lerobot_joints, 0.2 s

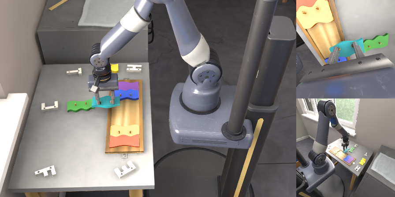R joints -6 32 105 1 43 86, 432 42 926, 0 1 -100, 99 16 0, 46. Torso joints 537. Base. Camera 174 1019 1921, 7 -71 -70, -100 -9 0
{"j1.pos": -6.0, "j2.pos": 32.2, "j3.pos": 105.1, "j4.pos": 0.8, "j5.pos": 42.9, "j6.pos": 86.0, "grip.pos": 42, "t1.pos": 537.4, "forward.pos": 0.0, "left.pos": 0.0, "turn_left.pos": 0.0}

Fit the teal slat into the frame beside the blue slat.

{"j1.pos": -3.2, "j2.pos": 28.3, "j3.pos": 113.2, "j4.pos": 0.0, "j5.pos": 38.6, "j6.pos": 85.8, "grip.pos": 33, "t1.pos": 537.4, "forward.pos": 0.1, "left.pos": -0.1, "turn_left.pos": 0.0}
